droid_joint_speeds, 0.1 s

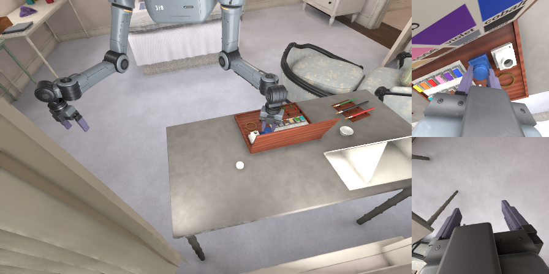R joints 22 13 7 77 41 -105 -51, 519 -439 167, 0 0 -100, 0 -100 0, 94. L joints -4 -7 46 102 -24 -95 -32, 307 461 73, -1 0 -100, -17 -99 0, 33. Torso joints 548. Base. Camera 992 375 789, -62 -22 -75, -23 97 -9

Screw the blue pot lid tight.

[0.00, 0.00, 0.00, 0.00, 0.00, 0.00, 0.00, 0.00, 0.14, -0.02, 0.26, -0.08, -0.81, -0.04, -1.34, 0.69, 0.000, 0.000, 0.000, 0.00]
